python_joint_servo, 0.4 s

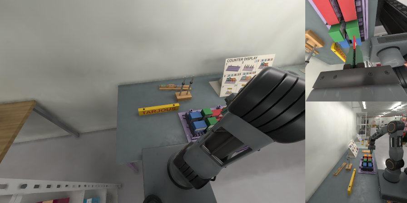R joints 56 6 118 9 69 28, 265 -258 223, 0 26 -97, -100 -2 -1, 3. Torso joints 549. Base. Camera 14 157 709, 61 -8 -79, -13 -99 0
arm.servo_j([0.983, 0.101, 2.057, 0.157, 1.203, 0.489])
arm.gripper.move(0.003)
torso.move(0.549)
base.move(0.000, 0.000, 0.000)

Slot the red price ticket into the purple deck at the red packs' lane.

arm.servo_j([1.149, 0.280, 1.996, 0.107, 1.102, 0.329])
arm.gripper.move(0.000)
